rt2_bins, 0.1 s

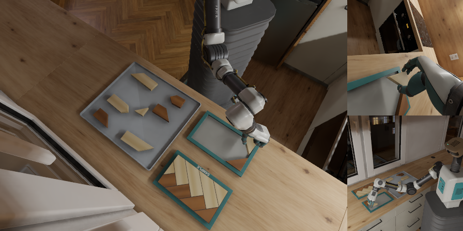R 612 -236 63, 27 -9 -96, 35 94 1, 39, tips 15 18 124, 24 73 125, 6 71 125, -10 43 56, -22 42 51. Base. Camera 702 -619 851, -38 15 -91, 38 92 -1

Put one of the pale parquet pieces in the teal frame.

0 129 130 126 128 128 130 190 128 128 128 128 128 128 128 128 128 128 128 128 128 128 128 128 128 128
